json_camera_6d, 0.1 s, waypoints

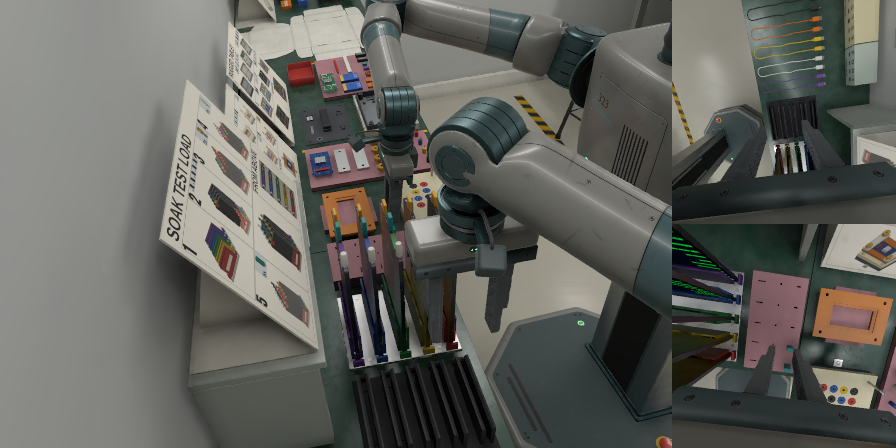R 124 -27 1196, 2 76 65, -13 -64 76, 30. L 156 123 658, 11 75 65, -98 17 -4, 60. Camera 893, -11 -75 -65
{"right": {"position": [0.124, -0.027, 1.196], "rotation": [-0.991, 0.103, -0.088, -0.133, -0.641, 0.756], "gripper": 0.030}, "left": {"position": [0.156, 0.123, 0.658], "rotation": [0.140, 0.640, -0.755, -0.984, 0.174, -0.036], "gripper": 0.060}}

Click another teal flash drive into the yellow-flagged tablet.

{"right": {"position": [0.131, -0.010, 1.235], "rotation": [-0.990, 0.108, -0.093, -0.141, -0.640, 0.756], "gripper": 0.030}, "left": {"position": [0.156, 0.123, 0.658], "rotation": [0.144, 0.638, -0.757, -0.984, 0.177, -0.038], "gripper": 0.060}}
